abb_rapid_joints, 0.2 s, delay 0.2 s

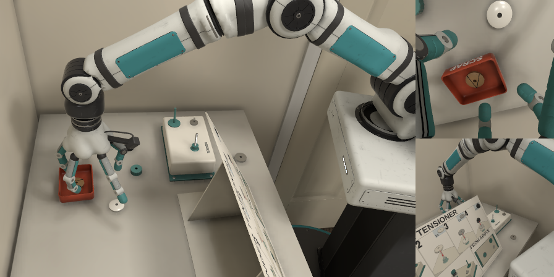R joints -13 56 65 0 59 -20, 724 160 861, 0 0 -100, 83 55 0, 93, tips 0 -60 147, 111 -36 131, 30 42 147, -30 42 147, -111 -36 131. Torso joints 660. Base. Camera 485 765 1550, -1 -75 -66, -99 -9 12
MoveAbsJ [-13.4,56.2,65.1,0.2,58.7,-20.3], vmax, fine, tool0;
g_MoveTo 92.6;
Set_thumb [0.0,-59.6,147.0];
Set_index [111.1,-35.9,130.9];
Set_middle [30.3,42.0,147.0];
Set_ring [-30.1,41.8,147.0];
Set_little [-111.2,-36.1,130.7];
Set_torso [659.9];
Set_base [0.0,0.0,0.0];

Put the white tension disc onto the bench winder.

MoveAbsJ [-14.4,53.5,70.1,0.1,56.4,-49.5], vmax, fine, tool0;
g_MoveTo 60.5;
Set_thumb [0.0,-44.6,147.0];
Set_index [112.8,-36.7,129.7];
Set_middle [19.9,27.2,134.5];
Set_ring [-19.8,27.0,134.5];
Set_little [-113.3,-36.7,128.6];
